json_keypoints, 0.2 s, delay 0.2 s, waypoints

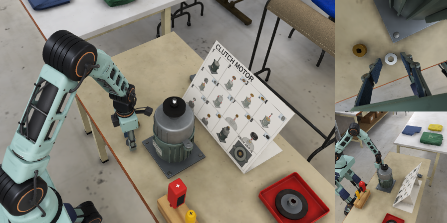R 411 175 21, 0 0 -100, -17 -99 0, 56. Base. Camera 140 -520 1130, 33 52 -79, 84 -54 0
{"arm": {"points": [410.9, 175.2, 141.3, 417.5, 212.9, 21.3, 404.4, 137.6, 21.3]}, "base": [0.0, 0.0, 0.000]}

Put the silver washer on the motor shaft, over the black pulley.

{"arm": {"points": [410.7, 174.6, 141.3, 416.7, 208.1, 21.4, 405.2, 141.9, 21.1]}, "base": [0.1, 0.4, 0.000]}
